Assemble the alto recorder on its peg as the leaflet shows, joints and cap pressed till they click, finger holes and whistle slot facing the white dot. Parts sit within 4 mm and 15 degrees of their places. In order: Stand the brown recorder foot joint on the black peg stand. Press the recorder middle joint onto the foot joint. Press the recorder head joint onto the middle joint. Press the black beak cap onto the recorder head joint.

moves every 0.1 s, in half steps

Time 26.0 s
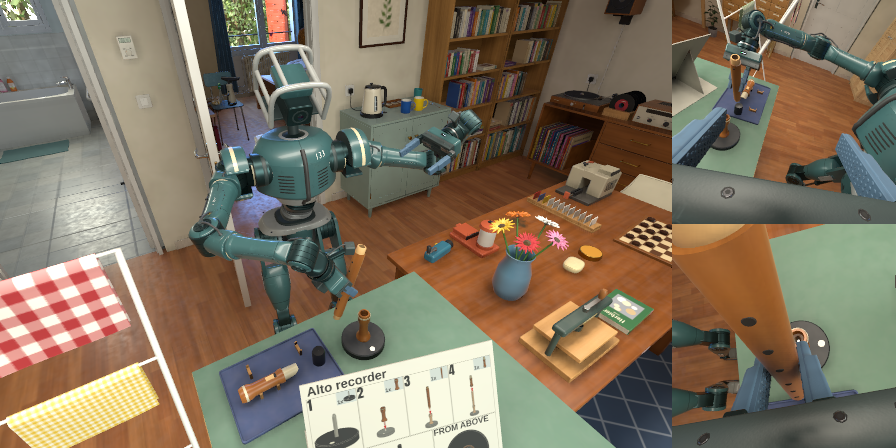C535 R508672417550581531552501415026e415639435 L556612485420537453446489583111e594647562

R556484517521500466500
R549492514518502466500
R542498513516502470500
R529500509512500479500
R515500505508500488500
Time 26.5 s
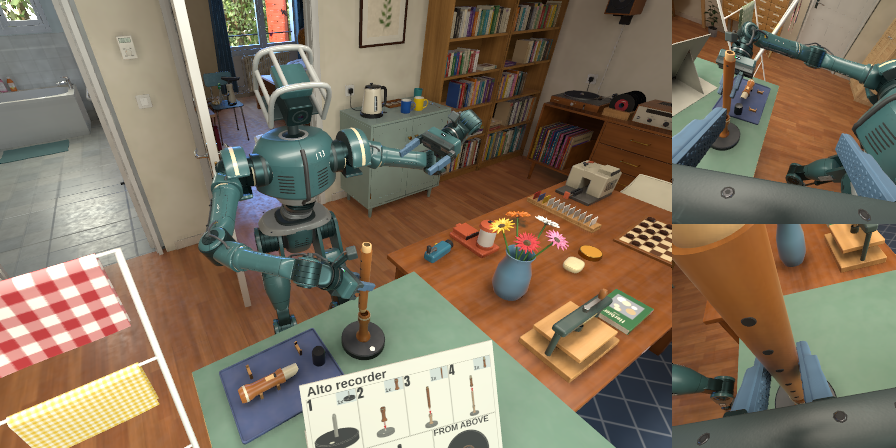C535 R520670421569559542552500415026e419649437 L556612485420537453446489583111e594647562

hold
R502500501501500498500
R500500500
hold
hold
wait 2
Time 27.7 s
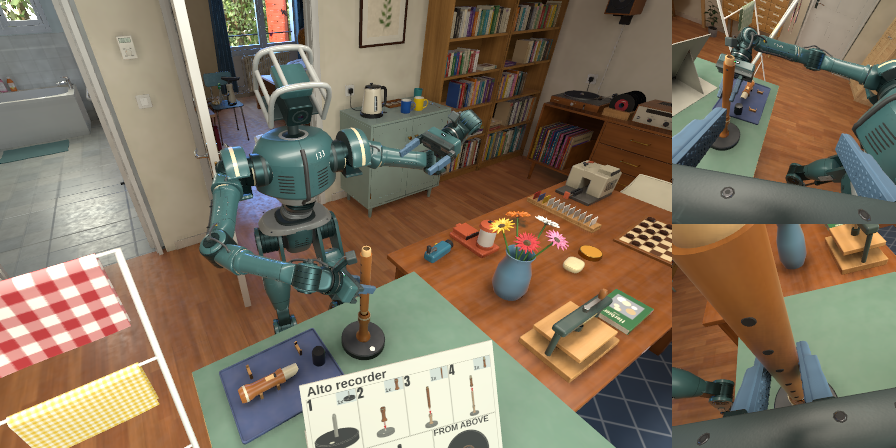C535 R521673422570556543552500415026e419651438 L556612485420537453446489583111e594647562

R500524500
R500522500499500502500
R502522501
R503520499499500502500
R501524498
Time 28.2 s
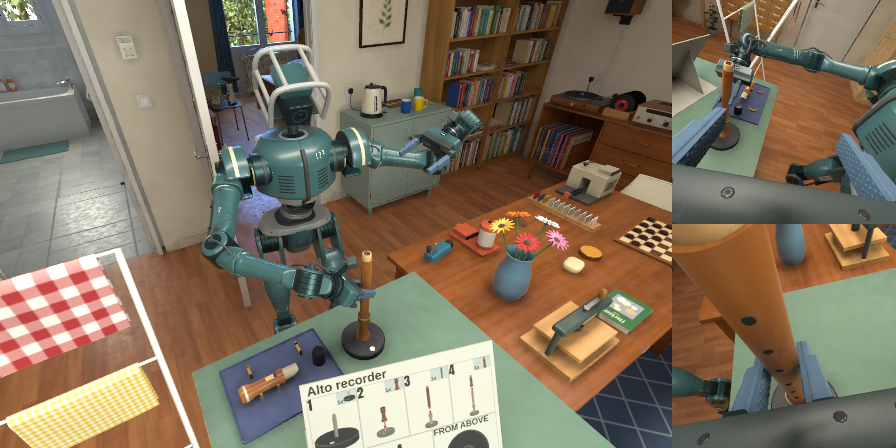C535 R522677422570557543552499415026e420653438 L555612486420537453446490583111e594647562

R501526498498500504500
R499528497
hold
hold
R498518499500500504500
R497510501501500503500
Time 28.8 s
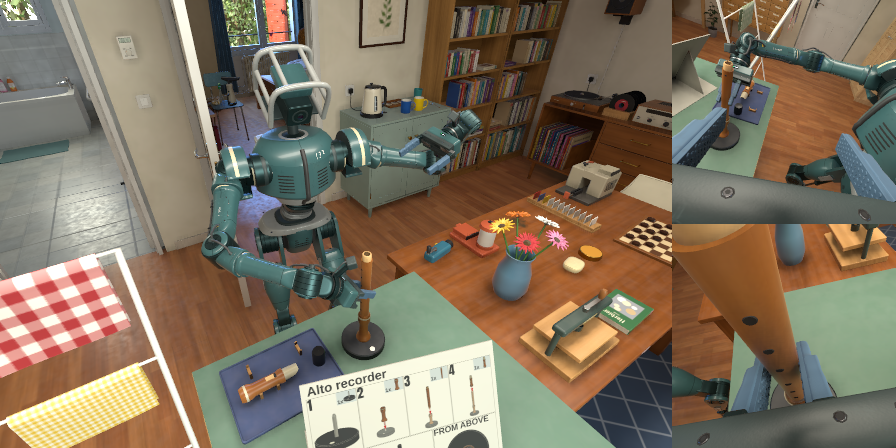C535 R522677422571557542552499415026e420653438 L555612486420537453446490583111e594647562

R497502501
R499494502
R499490502
R499490502
hold
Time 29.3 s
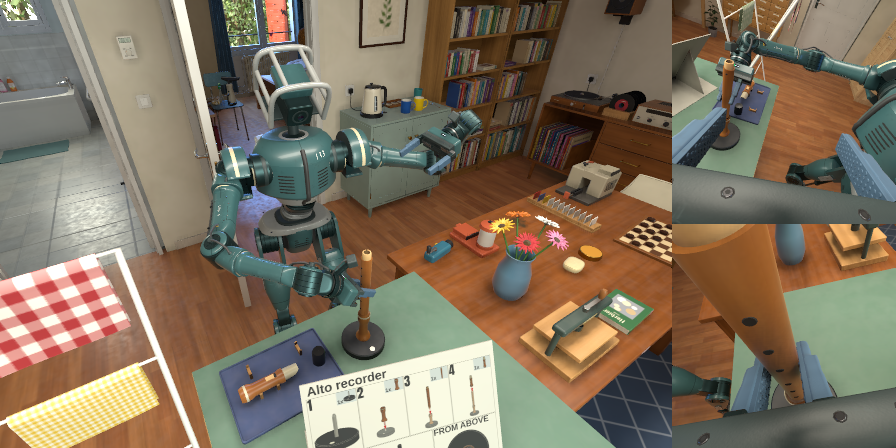C535 R521676422570557542552499415026e419652438 L556612485420537453446489583111e594647562

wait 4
R499502502
R499504502
R499506502
R500506500502500501516
hold
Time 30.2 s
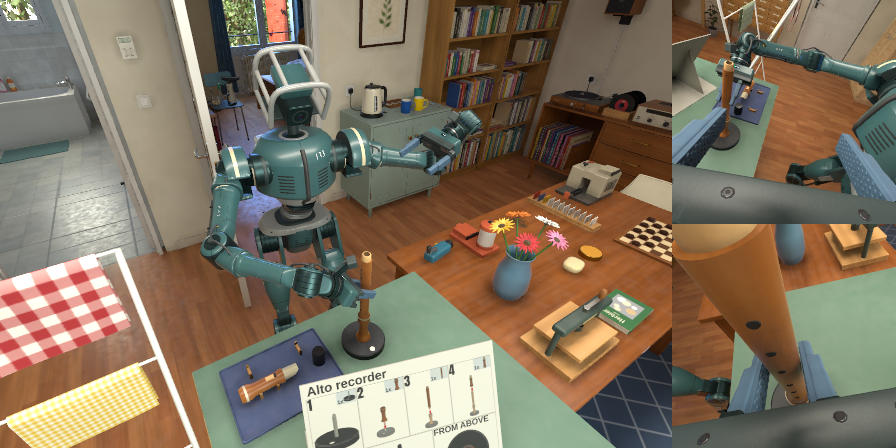C535 R521677422570557542552499415035e419653438 L556612485420537453446489583111e594647562

hold
hold
R498498499
R486488491
R471478482500500500519
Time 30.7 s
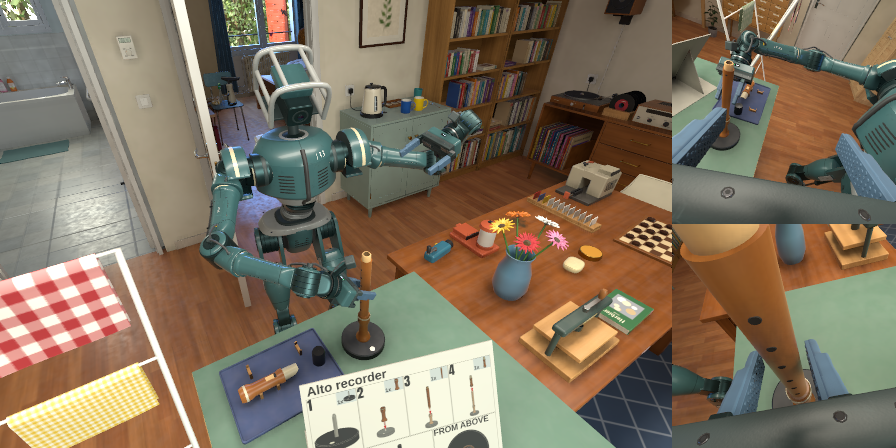C535 R519675420570557543552500415044e419652438 L556612485420537453446489583111e594647562

R456470472499500502500e471474491
R448470469497500507500e471470491
R448488469490500517500e479470492
R451508473483500527500e488466492
R455520474480500533500e494462493
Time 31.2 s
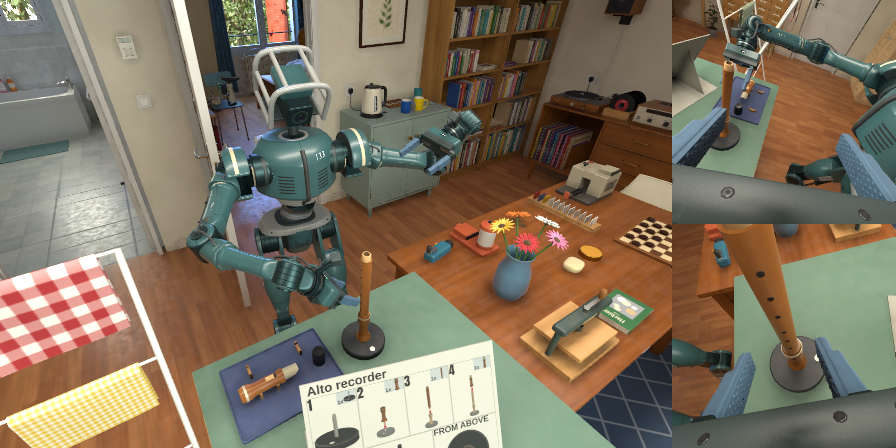C535 R506672413561570537552500414061e412645436 L556612485420537453446489583111e594647562

R455524474479500534500
R453528473479500534500
R453530473479500534500
R455532474481500535500
R455534474479500534500
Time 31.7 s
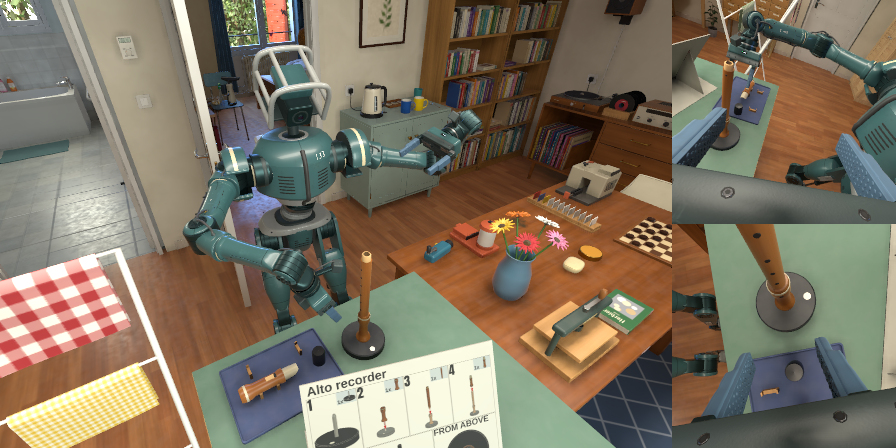C535 R494680406535591522552501414061e412637435 L556612485420537453446489583111e594647562

R455536474480500533500
R455538474480500533500
R455540474479500534500
R455540474479500534500
R455540474479500534500
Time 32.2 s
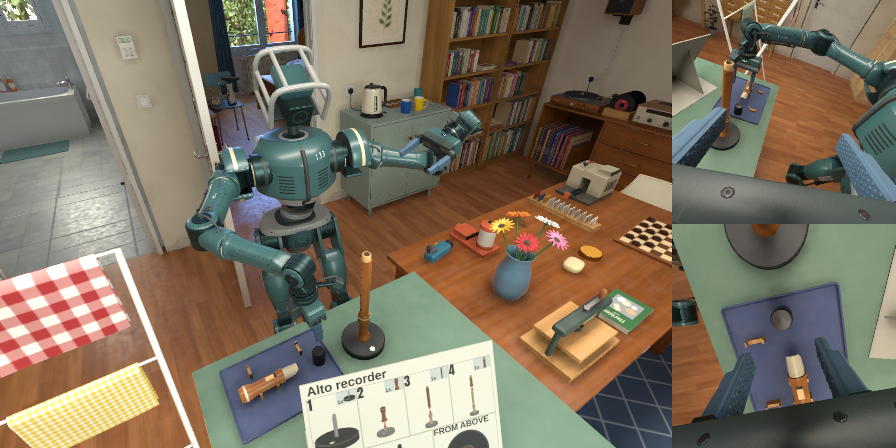C535 R481690399505600504551501414061e414634435 L556612485420537453446489583111e594647562

R453542473479500534500
R453544473479500534500
R455546474479500534500
R455546474479500534500
R453546473480500533500
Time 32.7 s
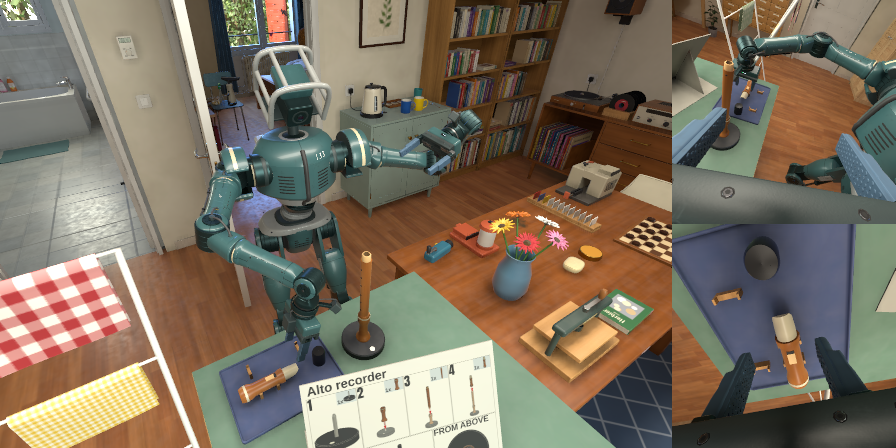C535 R469702392473595485551501414061e418636435 L556612485420537453446489583111e594647562

R453546473478500532500
R455544474479500530500
R464534478484500525500
R472526485489500519500
R485516491492500512500
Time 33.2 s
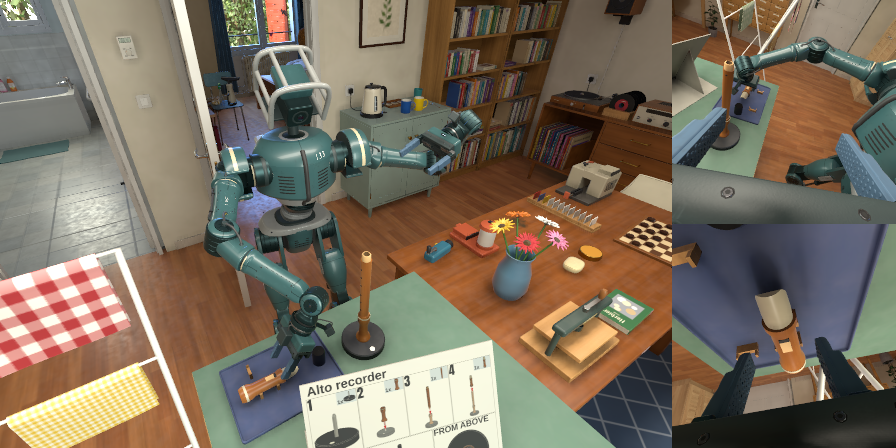C535 R459711386453584472551500414061e423640436 L556612485420537453446489583111e594647562

R492508494
R496504498499500502500
hold
hold
hold
R492514494
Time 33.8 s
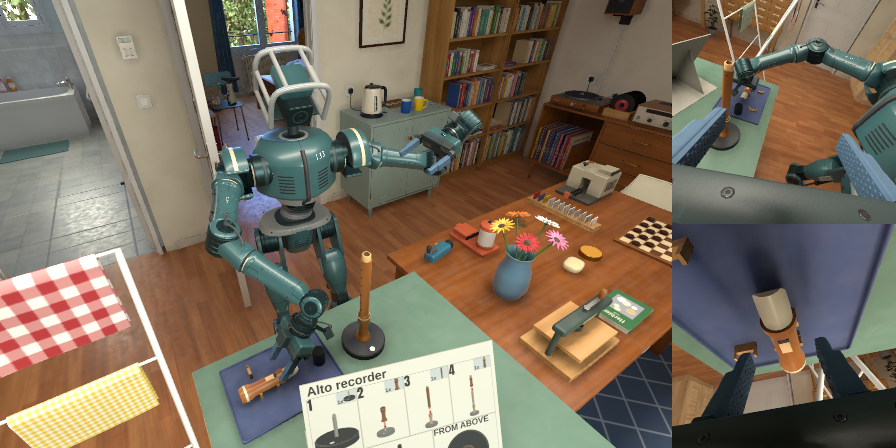C535 R458712386451582471551500414061e424641436 L556612485420537453446489583111e594647562

R481530489
R472544485
R473548483
R476542486
R483528490
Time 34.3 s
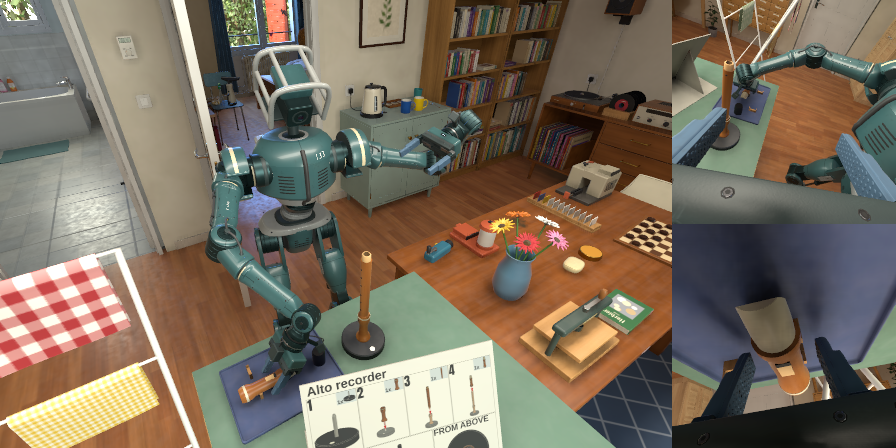C535 R453722382451582471551500414061e423647437 L556612485420537453446489583111e594647562

R492514494
hold
hold
R500500500500500500460
R500500500500500500460
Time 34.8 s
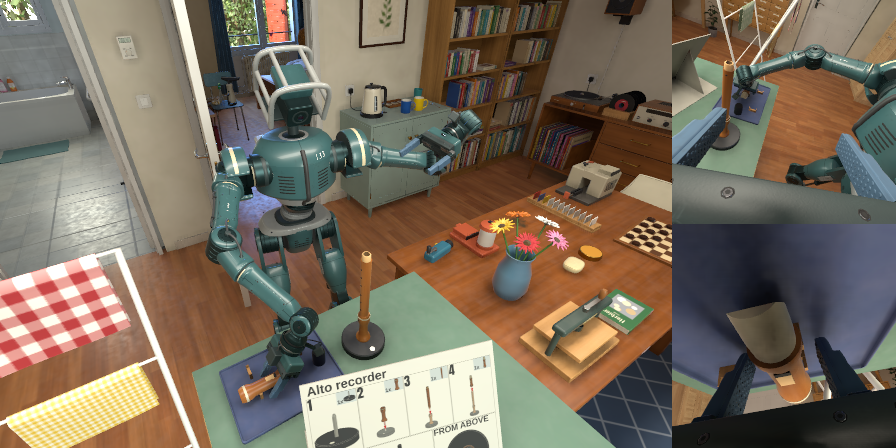C535 R451724381451582471551500414061e422648437 L556612485420537453446489583111e594647562

R500500500500500500460
R500500500500500500460
R500500500500500500461
hold
R500496500
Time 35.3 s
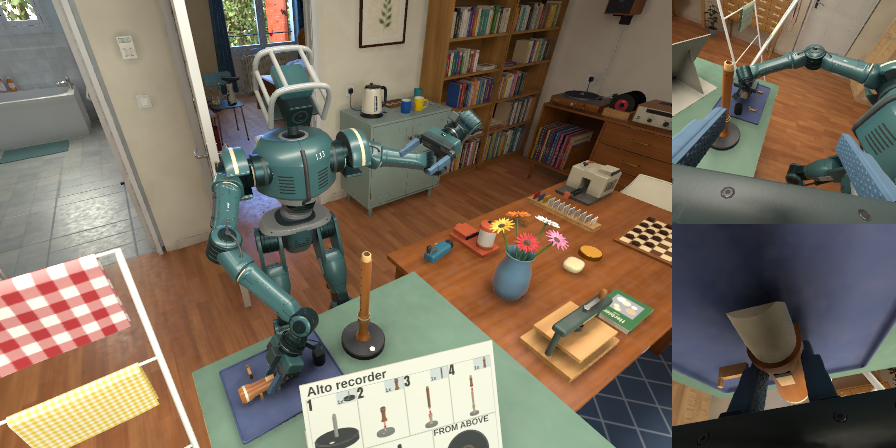C535 R451724381451582471551500414031e422648437 L556612485420537453446489583111e594647562

R500478500
R500458500
R500446500
R500448500
R500462500
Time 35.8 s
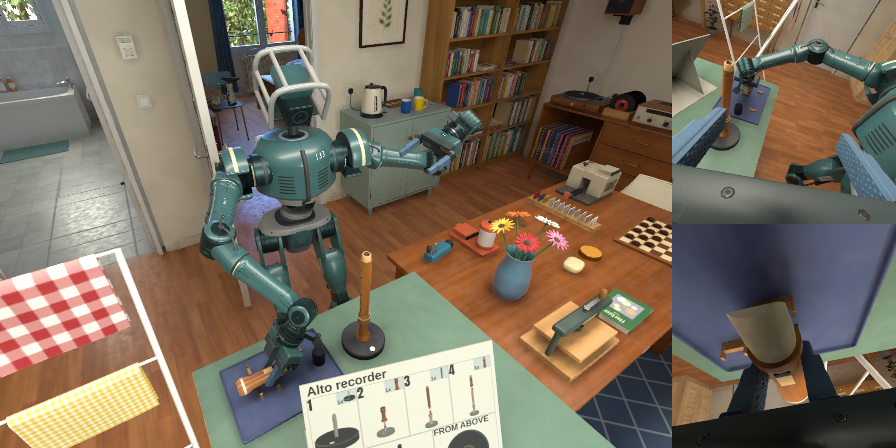C535 R451714381451582471551500414031e419642436 L556612485420537453446489583111e594647562

R500480500
R499494502
hold
hold
hold
R511480505504500491500
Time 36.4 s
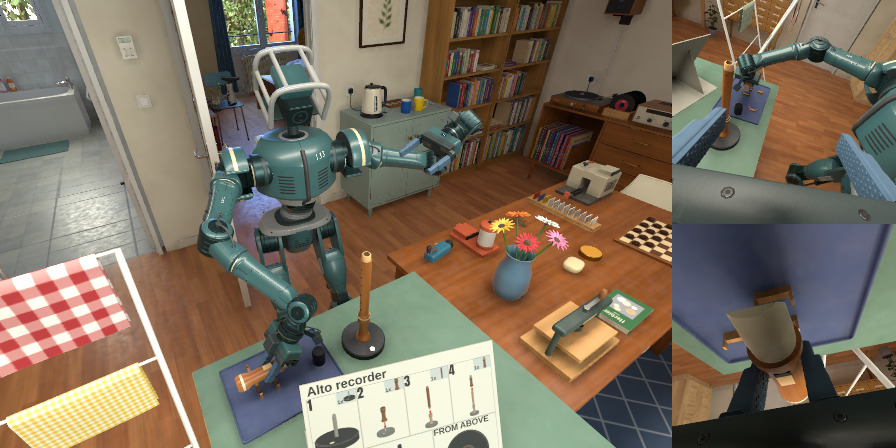C535 R451712382451582471551500414031e419640436 L556612485420537453446489583111e594647562

R524458514510500483500
R537434520515500474500
R547422527519500469500
R554412532520500467500
R559408534520500467500
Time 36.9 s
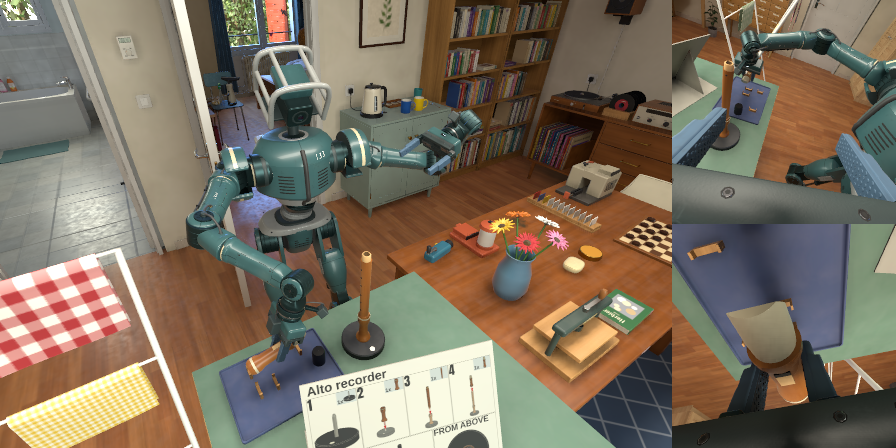C535 R461695387473595483551500414031e413632435 L556612485420537453446489583111e594647562

R561406535520500467500
R563406536520500467500
R563406536520500467500
R566406538520500467500
R566408538519500469500
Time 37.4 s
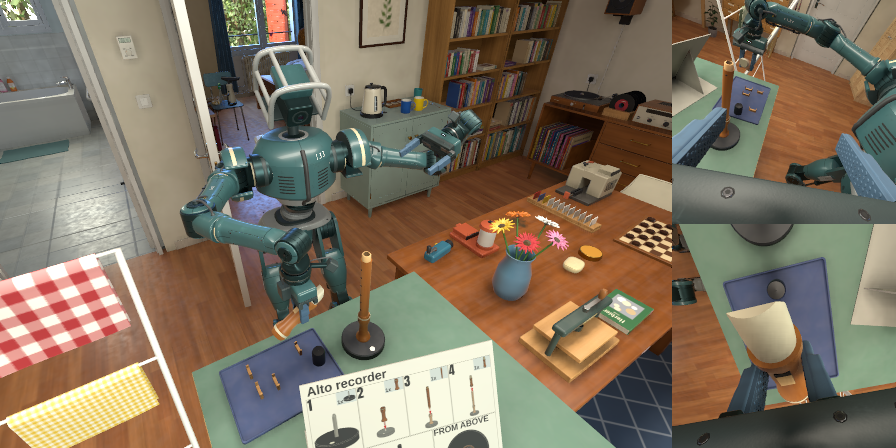C535 R476672396500600499551499414031e413624436 L556612485420537453446489583111e594647562

R568408539519500469500
R570408540520500467500
R570408540520500467500
R570412540521500466500
R568418539521500466500
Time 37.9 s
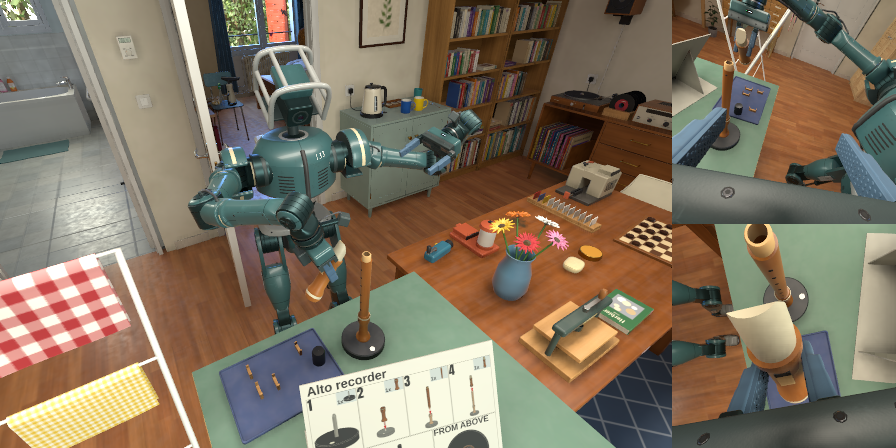C535 R497646407532593519551500414031e420619437 L556612485420537453446489583111e594647562

R566422538521500466500
R563428536521500466500
R562436533521500466500
R558444532518500466500
R551454528518500466500
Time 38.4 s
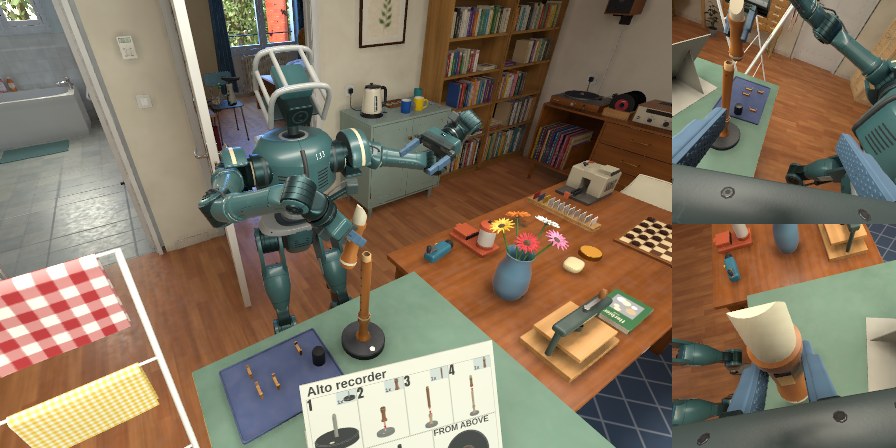C535 R512629416556576533551500414031e426618438 L556612485420537453446489583111e594647562

R545464526520500467500
R532478517516500475500
R517488510509500485500
R506494505
hold
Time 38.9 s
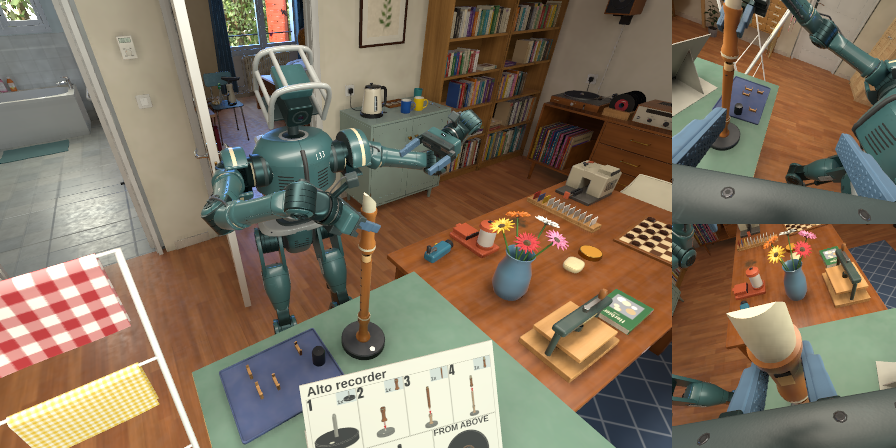C535 R521622421571557542551500414031e427623437 L556612485420537453446489583111e594647562

hold
hold
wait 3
R500504500501500498500
R500510500
R498518499
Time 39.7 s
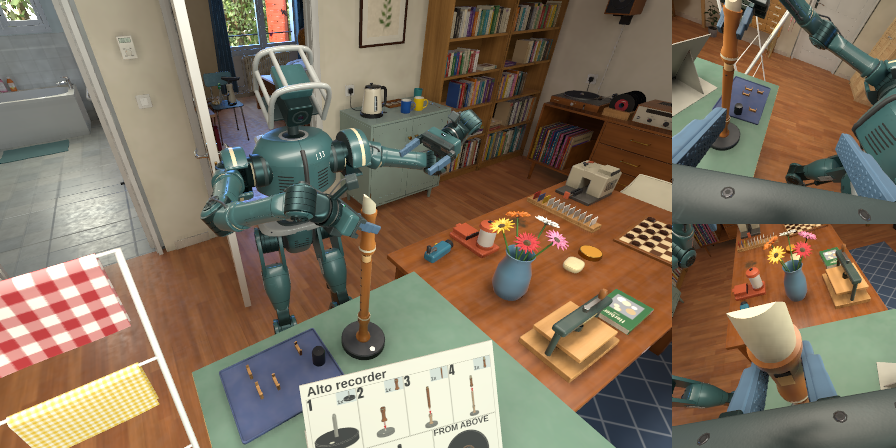C535 R521623421571557542551500414031e426624437 L556612485420537453446489583111e594647562

R498520499500498500500
R498524499
R500524500
R501526498
R502528496499500502500
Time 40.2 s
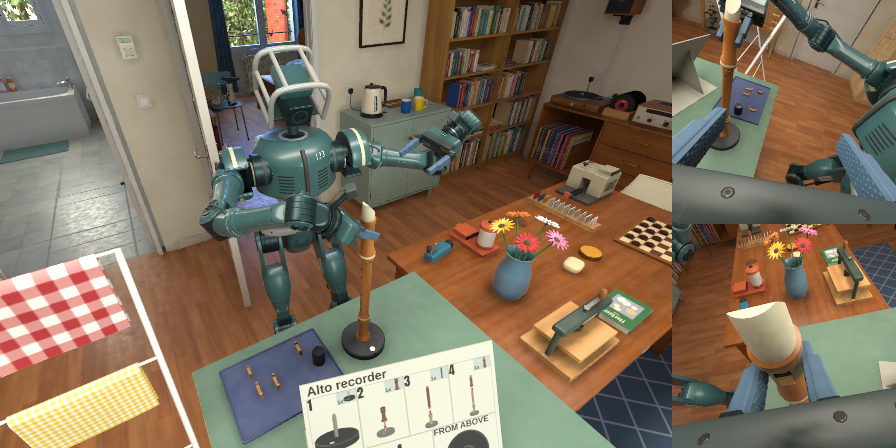C535 R521628421571556542552499414031e425627436 L556612485420537453446489583111e594647562

R502528496498500504500
R502534496
R502534496
R503528495
R504528495
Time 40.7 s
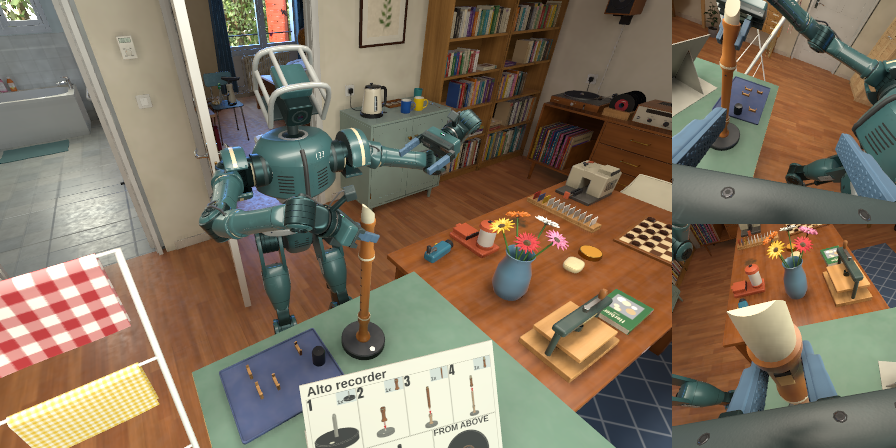C535 R521629421572556542552499414031e425628436 L555612486420537453446490583111e594647562

hold
R502520496
R501510498
R501500498
R500492500499500502500
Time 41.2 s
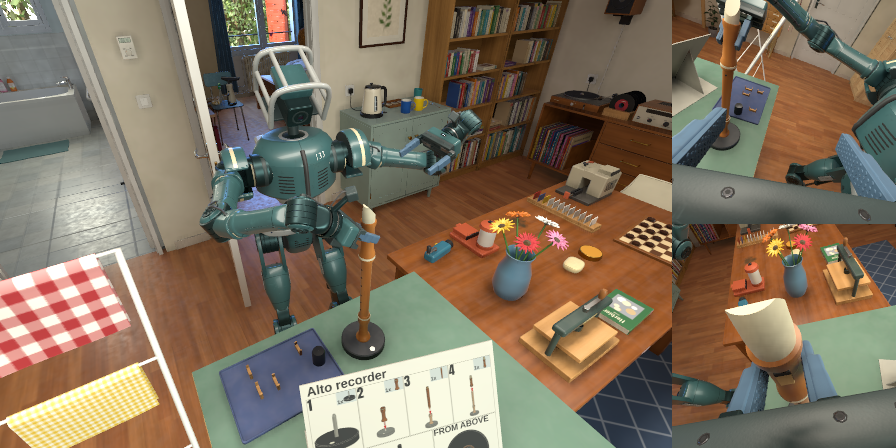C535 R521630421571557542552499414031e425628436 L556613485420537453446489583111e594647562

R499490502
R499490502
hold
hold
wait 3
R500502500
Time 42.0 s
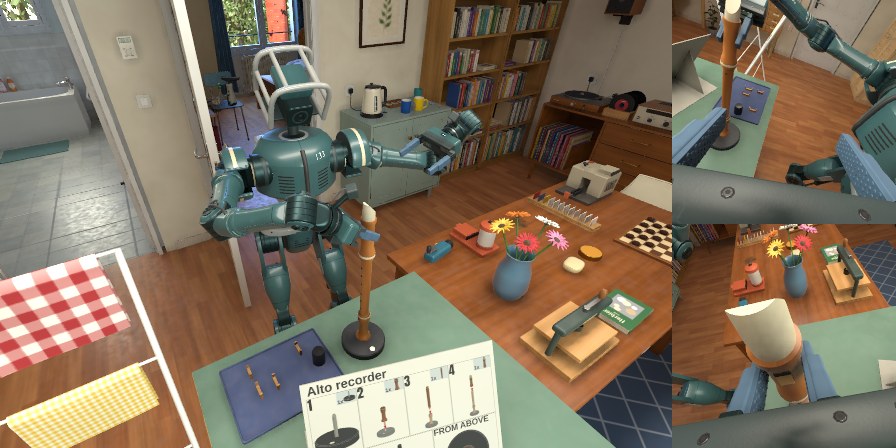C535 R521628421571557542552499414031e425627436 L556612485420537453446489583111e594647562

R500506500e494496499
R498506499
R498502499500500500519
R500502500
hold
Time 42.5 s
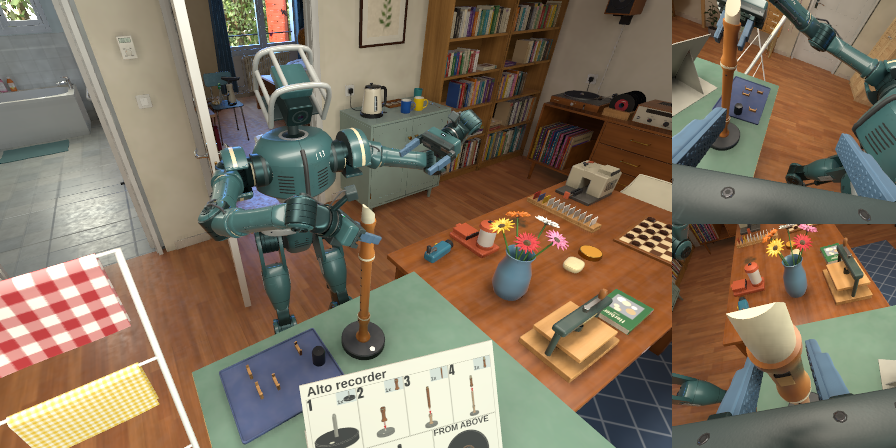C535 R521629421571557542552499414043e424627436 L556612485420537453446489583111e594647562

hold
R498500499
R486490491
R471478482500500500520
R456472475
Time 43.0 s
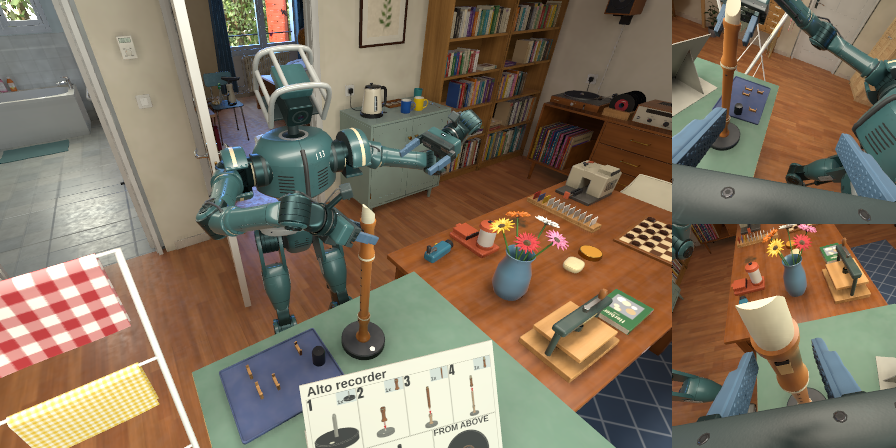C535 R517626418571557542552499414060e423626436 L556612485420537453446489583111e594647562

R446478470500504500500
R439518469501510503500
R437562470499516506500
R438588473499518506500
R441592479498516504500
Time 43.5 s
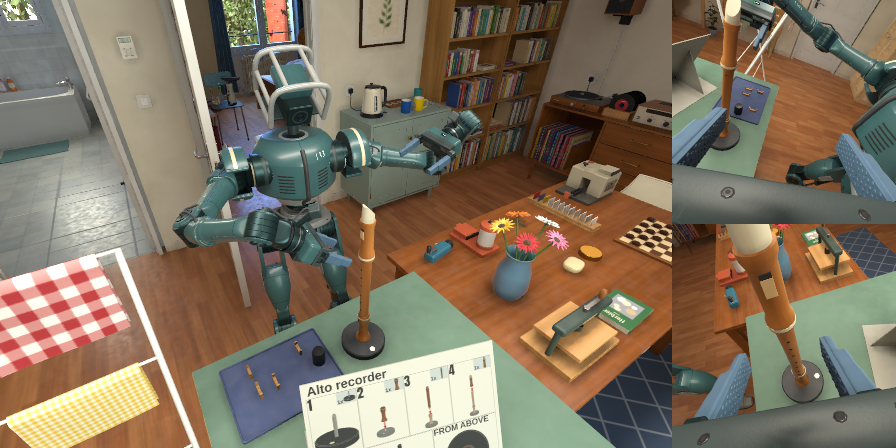C535 R503635411573559534542500409070e407631435 L556612485420537453446489583111e594647562

R446596483498514504500
R450598483498514504500
R452600484500514504500
R455600488500514504500
R459600488499514502500
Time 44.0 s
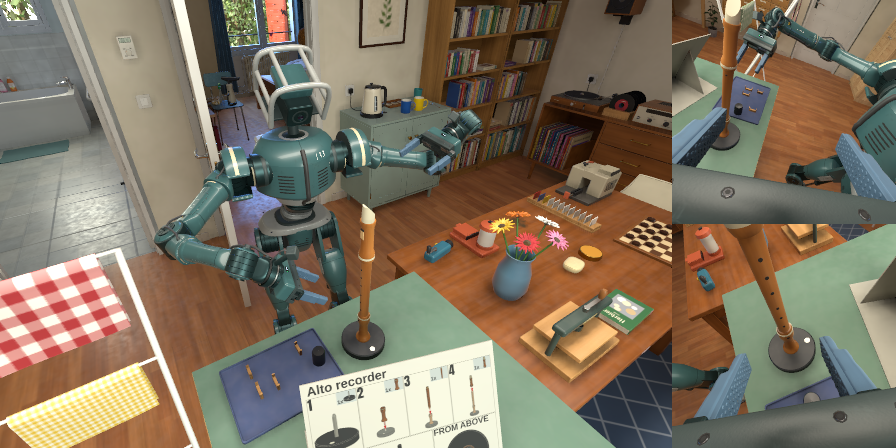C535 R489662407575562524530501405070e390645439 L556612485420537453446489583111e594647562

R461602488499512502500
R464604487499512502500
R468606489498514504500
R474608490498514504500
R480606491499514502500e483530516
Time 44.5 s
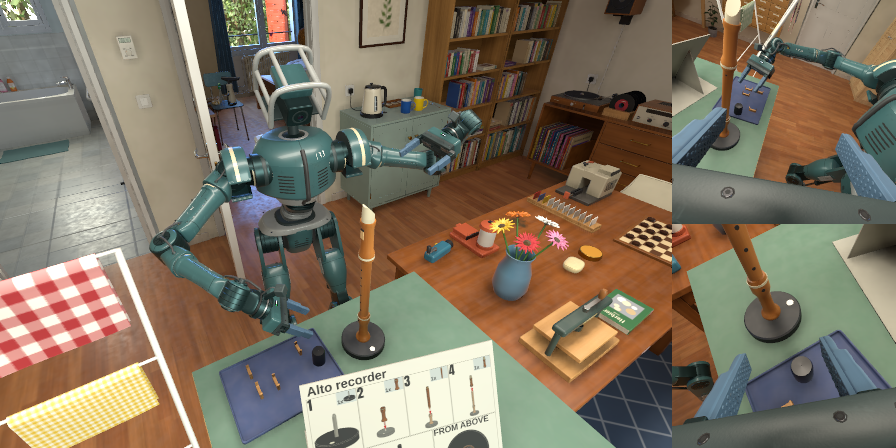C535 R480693404576564513517500401070e381655445 L556612485420537453446489583111e594647562

R485602491499514502500
R491594491499514502500
R498578495499512502500
R503558495499510502500
R502532496
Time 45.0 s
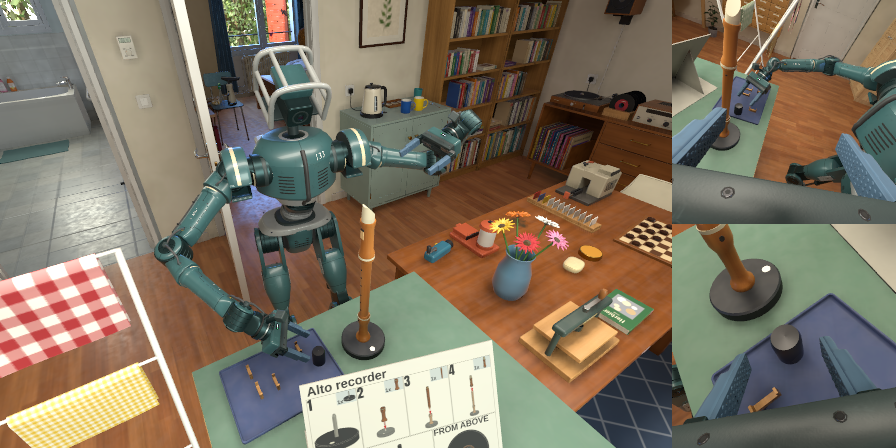C535 R478712403576565505507499400070e380663448 L556612485420537453446489583111e594647562

R501516498
R501506498500502500500
hold
hold
hold
R514510502
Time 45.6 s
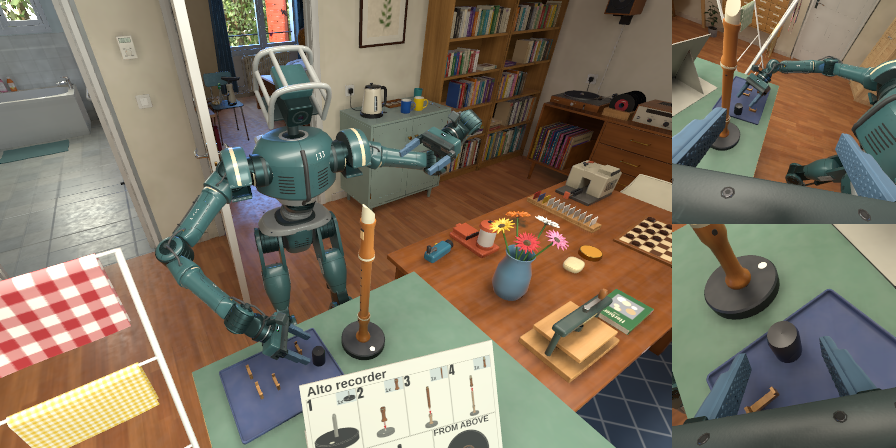C535 R478714402576565504506499400070e381664449 L556612485420537453446489583111e594647562

R530522503
R540534504
R543538503
R537532502
R526522501
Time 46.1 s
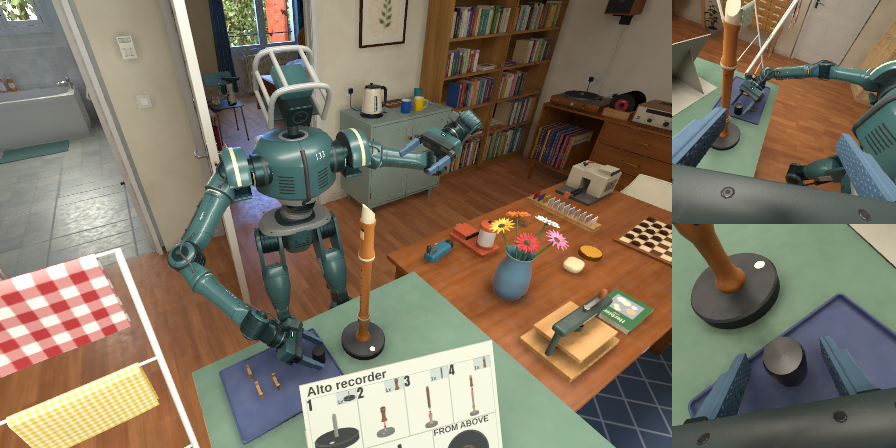C535 R488722403576565504506499400070e389668447 L556612485420537453446489583111e594647562

R513510501
R504504502
hold
R500500500500498500460
R500500500500498500460
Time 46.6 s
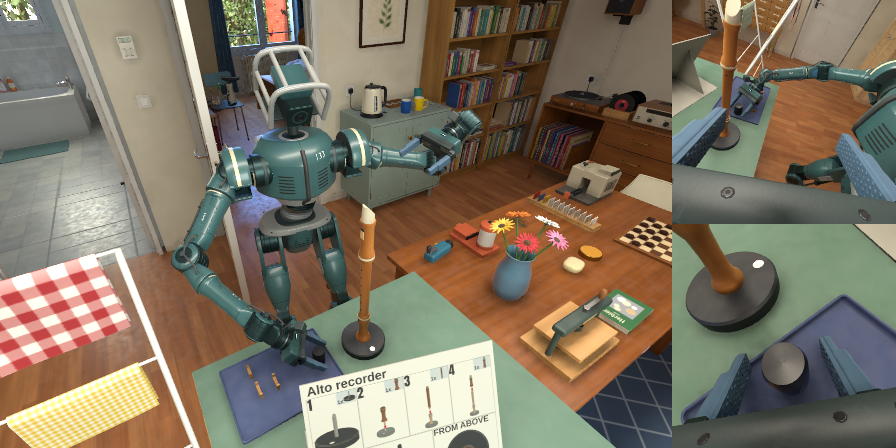C535 R489724403576565504506499400065e391669447 L556612485420537453446489583111e594647562

R501500498500500500460
R500500500500500500460
R500500500500500500460
R500500500500500500462
R500496500
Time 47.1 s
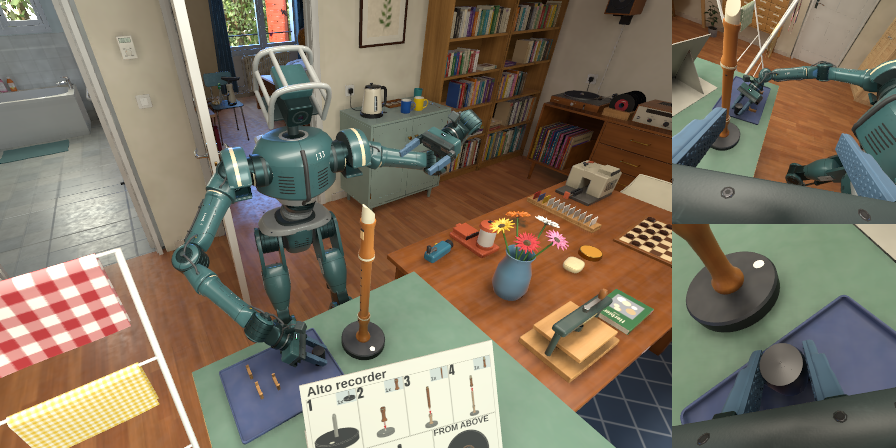C535 R489724403576565504506499400038e391669447 L556612485420537453446489583111e594647562

R500478500
R500458500
R500446500
R498448499
R500464500
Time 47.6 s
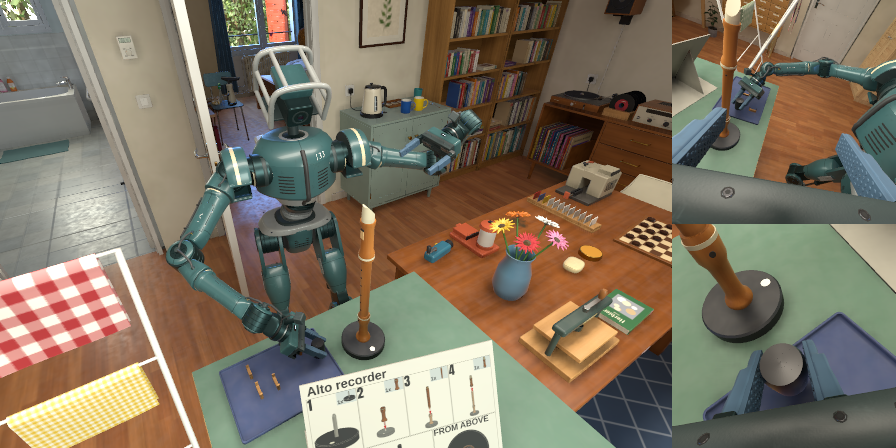C535 R489713403576565504506499400038e389664446 L556612485420537453446489583111e594647562

R500482500
hold
R500496500
hold
hold
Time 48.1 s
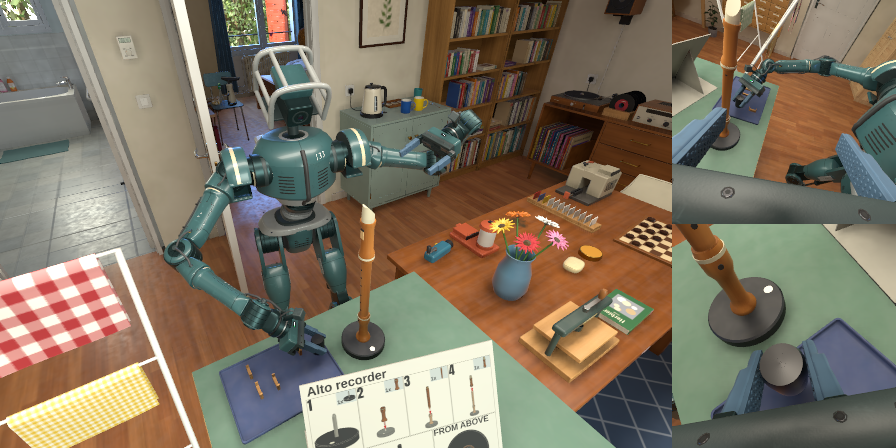C535 R489711403576565504506499400038e388663445 L556612485420537453446489583111e594647562

R494478513500504500500
R487450527501508503500
R482424538501512503500
R481410544501516503500
R483402545501516503500
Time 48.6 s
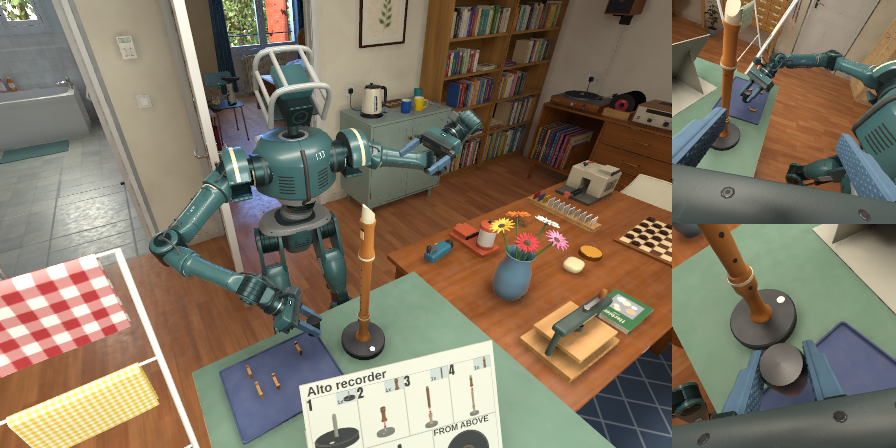C535 R487699409575566499499499400038e378655446 L556612485420537453446489583111e594647562

R488400545501516503500
R494398541501516503500e475446501
R498396537502516501500
R503394532502516501500
R507394532502516501500
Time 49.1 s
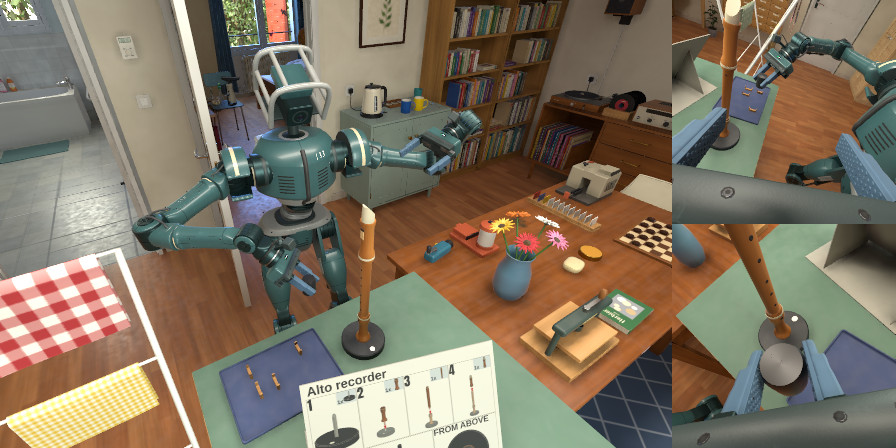C535 R485668421573567486482500402038e372642447 L556613485420537453446489583111e594647562

R513392528501518503500
R515392525499518502500
R518392522500518500500
R525394518500518500500e544438481
R531394514500518500500
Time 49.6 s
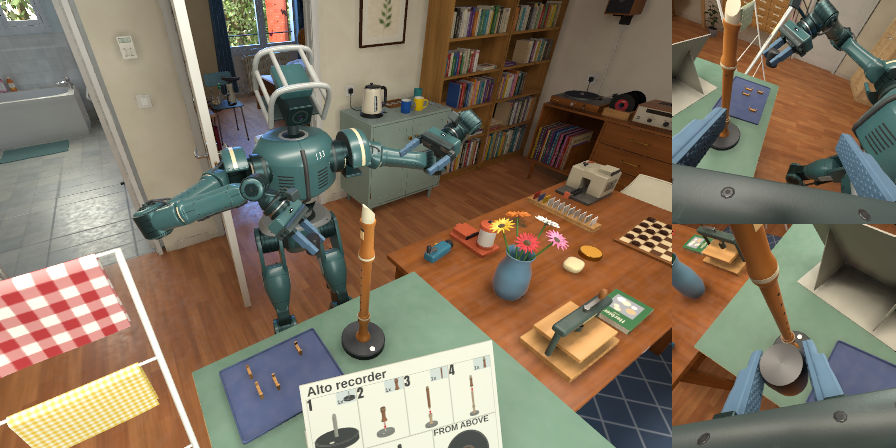C535 R489640427569567474466499406038e380628442 L556612485420537453446489583111e594647562

R535394510500520500500
R540396504500520500500
R547398498498522499500
R555404491499524497500
R564410482497524496500
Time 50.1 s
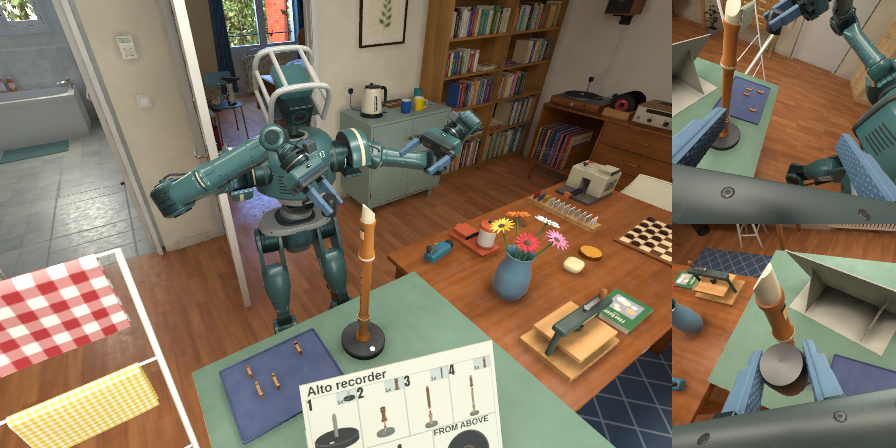C535 R501612427563567461448499415038e400610440 L556612485420537453446489583111e594647562

R572424470497524496500
R576440461497526496500
R569462457497524496500
R558480461495518496500
R536494471497512496500
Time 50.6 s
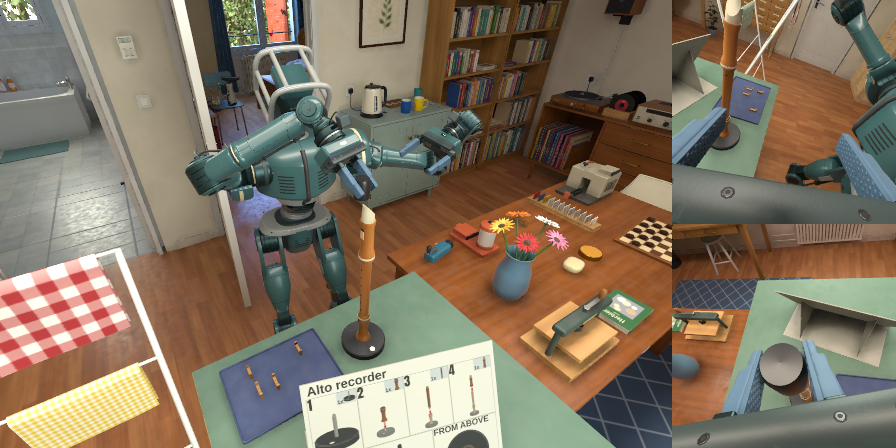C535 R519598418555565447431499427038e422598444 L556613485420537453446489583111e594647562

R519498483
hold
R501500498498500499500
hold
hold
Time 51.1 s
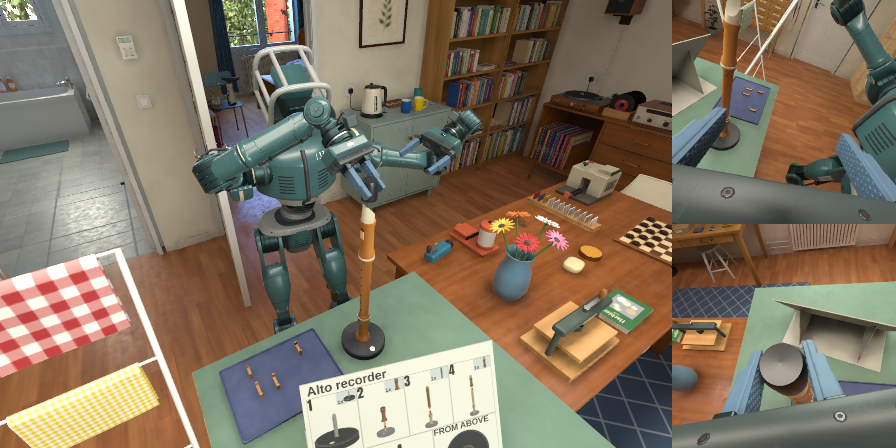C535 R521598416554564445429499429038e425598445 L556612485420537453446489583111e594647562

hold
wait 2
R500506500
R500512500502500501500
R500518500
R500522500
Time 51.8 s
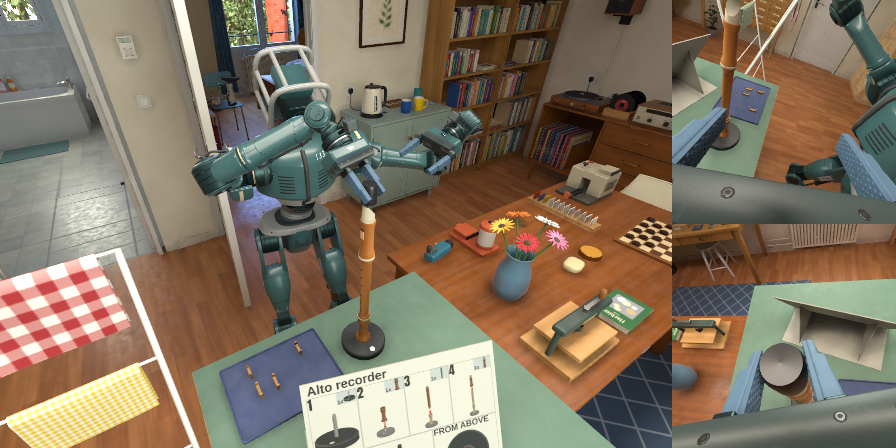C535 R521600416554564446429500429038e424599444 L556612485420537453446489583111e594647562

R500528500
R500534500
R501536498
R500538500
R500534500
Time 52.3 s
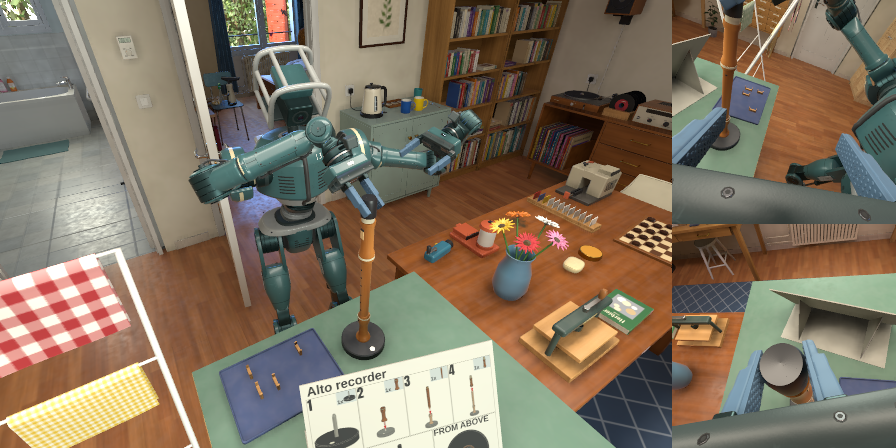C535 R521609416554564446429500429038e422603442 L556612485420537453446489583111e594647562

R500530500
R503526499501500503500
R501522498
R501526498503500504500
R504528497
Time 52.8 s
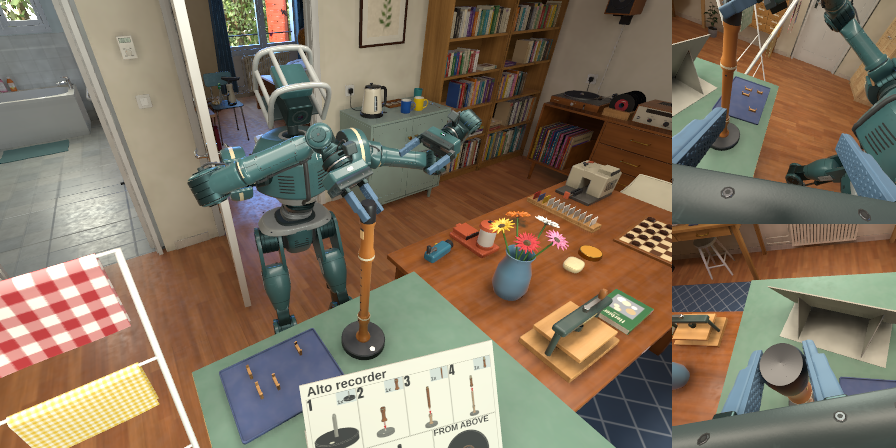C535 R521612416554564445429499429038e422605441 L555612486420537453446490583111e594647562

R504530495
R504528495
R503520495
R503512495504500502500
R502504496
R501494498502500501500e500488504
